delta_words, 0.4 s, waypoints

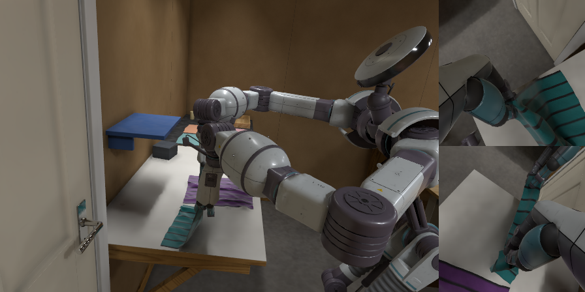R -9 486 1098, 3 93 38, -7 38 -92, 0, tips 20 51 153, 30 60 154, 5 62 155. L -5 504 888, 3 82 57, 6 -57 82, 0, tips 19 -50 153, 31 -60 154, 5 -63 156. Base. Camera 1509, 2 32 95, 100 -7 0

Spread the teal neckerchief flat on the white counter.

R right 30 down 30 tipaway 0 open 1t506530487i499482491m501489494 L right 30 down 20 near 5 tipaway 0t506471488i497518491m502512493 B500499500
